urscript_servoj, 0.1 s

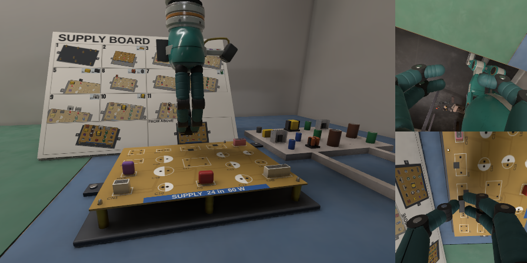R joints 123 51 -85 100 -79 83 75, 496 -61 80, 0 0 -100, -100 0 0, 5, tips 0 -10 145, 12 11 146, -12 12 146. L joints 85 131 -32 141 -49 88 -30, 272 326 202, 0 1 -100, 28 -96 -1, 43, tips 0 31 130, 12 -29 130, -12 -29 131. Torso joints 377. Base. Head -11 15. Camera 186 -18 148, 95 -19 -26, -19 -98 0
servoj([2.1404, 0.8975, -1.4829, 1.7515, -1.3820, 1.4464, 1.3041]) # right
rq_move(246) # right
set_thumb([0.000, -0.010, 0.145]) # right
set_index([0.012, 0.011, 0.146]) # right
set_middle([-0.012, 0.012, 0.146]) # right
servoj([1.4861, 2.2812, -0.5548, 2.4549, -0.8487, 1.5374, -0.5246]) # left
rq_move(168) # left
set_thumb([0.000, 0.031, 0.130]) # left
set_index([0.012, -0.029, 0.130]) # left
set_middle([-0.012, -0.029, 0.131]) # left
set_torso([0.377])
set_base([0.000, 0.000, 0.0000])
set_head([-0.1962, 0.2640])

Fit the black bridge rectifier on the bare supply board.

servoj([2.1602, 0.8014, -1.5062, 1.6975, -1.3795, 1.4193, 1.3432]) # right
rq_move(255) # right
set_thumb([0.000, -0.004, 0.142]) # right
set_index([0.012, 0.006, 0.144]) # right
set_middle([-0.012, 0.007, 0.144]) # right
servoj([1.4861, 2.2797, -0.5514, 2.4547, -0.8468, 1.5386, -0.5222]) # left
set_base([0.000, 0.000, -0.0001])
set_head([-0.1987, 0.2646])
